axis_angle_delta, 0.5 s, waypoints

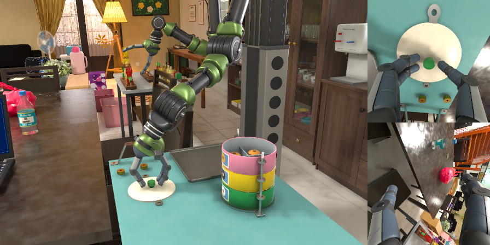R 475 -304 1087, 79 -17 -59, 58 -12 80, 126, tips 0 -75 146, 12 74 147, -12 74 147. L 564 549 830, 0 0 -100, 100 5 0, 35, tips 0 27 146, 12 -25 146, -12 -26 146. Base. Camera 696 1388 1288, -26 -91 -31, -96 28 -3

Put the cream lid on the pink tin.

right position: 0.0 -0.1 0.0; rotation: -0.11 0.99 0.11 0.2; index: 0.0 0.0 0.0; middle: 0.0 0.0 0.0
left position: 0.0 0.0 -0.2; rotation: 0.03 0.70 -0.71 0.5; gripper: 1.9; thumb: 0.0 -1.0 0.0; index: 0.0 0.8 0.0; middle: 0.0 0.7 0.0
base: 0.0 0.0 0.0
